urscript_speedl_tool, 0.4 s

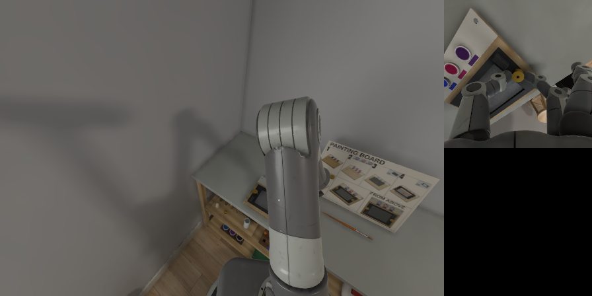R 343 757 356, 0 100 -3, 11 -3 -99, 24, tips 0 -25 176, 30 109 168, 0 22 178, -30 110 169. Base. Camera 808, 0 68 73, 100 0 0

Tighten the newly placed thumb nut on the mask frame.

speedl(in_tool([-0.001, 0.000, 0.002, 0.01, 0.05, -1.63]), a=5)
rq_move(210)
set_thumb([0.000, -0.003, 0.000])
set_index([0.000, 0.012, -0.007])
set_middle([0.000, 0.003, 0.001])
set_ring([0.000, 0.013, -0.007])
set_base([0.000, 0.000, 0.000])
